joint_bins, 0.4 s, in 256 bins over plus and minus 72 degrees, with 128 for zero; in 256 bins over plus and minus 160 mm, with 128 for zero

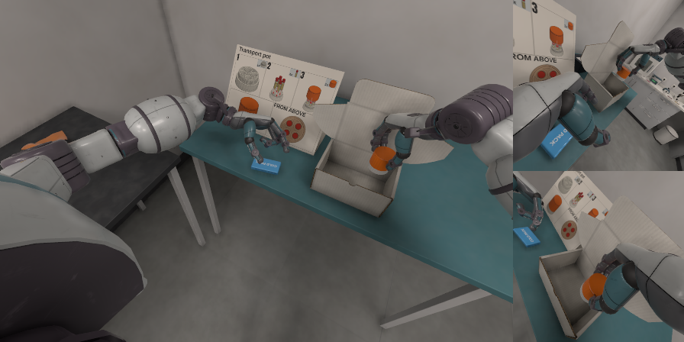R joints 69 39 -61 107 53 -70 27, 698 -53 184, -1 0 -100, 84 55 -1, 49, tips 21 22 153, 34 91 155, 9 91 154. L joints 42 54 -39 85 127 -64 -12, 610 248 123, -48 -73 -48, -84 54 2, 49, tips 22 -11 153, 21 -105 155, 9 -54 93. Torso joints 549. Base. Head 29 50. Camera 121 37 674, 56 31 -77, 48 -88 0

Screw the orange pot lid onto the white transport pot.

119 127 125 123 120 137 127 71 128 128 128 128 128 128 128 128 128 128 128 128 128 128 128 128 105 128 128 128 128 128 128 128 128 128 128 128 128 128 128 128
